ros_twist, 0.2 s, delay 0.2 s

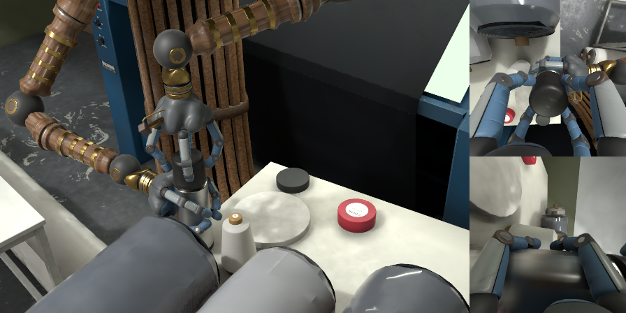R 666 -67 129, 71 69 -14, 56 -44 70, 39, tips 0 -32 173, 22 -2 171, -1 26 171, -24 2 171. L 629 -102 265, 1 -1 -100, -13 -99 0, 74, tips 0 49 179, 47 0 180, 0 -45 180, -47 0 180. Camera 1744 -166 1011, -82 13 -55, 20 98 -8

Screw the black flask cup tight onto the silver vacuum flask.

right_twist: {linear: {x: 0.000, y: 0.000, z: 0.000}, angular: {x: 0.00, y: 0.00, z: 0.00}}
right_gripper: {position: 0.023}
right_thumb: {thumb_x: 0.000, thumb_y: 0.000, thumb_z: 0.000}
right_index: {index_x: 0.000, index_y: 0.000, index_z: 0.000}
right_middle: {middle_x: 0.000, middle_y: 0.000, middle_z: 0.000}
right_ring: {ring_x: 0.000, ring_y: 0.000, ring_z: 0.000}
left_twist: {linear: {x: 0.001, y: -0.001, z: 0.000}, angular: {x: 0.00, y: 0.01, z: -0.64}}
left_gripper: {position: 0.055}
left_thumb: {thumb_x: 0.000, thumb_y: -0.040, thumb_z: -0.026}
left_index: {index_x: -0.055, index_y: 0.003, index_z: -0.041}
left_middle: {middle_x: 0.000, middle_y: 0.056, middle_z: -0.043}
left_ring: {ring_x: 0.056, ring_y: -0.001, ring_z: -0.043}
